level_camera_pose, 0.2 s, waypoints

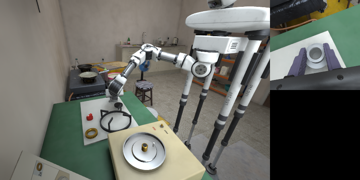R -139 426 768, -19 65 73, 97 -1 26, 36. Base. Camera 471, 2 44 90, 100 -3 0
R465606442481565573597499526036 B500500500

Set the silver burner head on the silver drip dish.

R465601442476565572595499531026
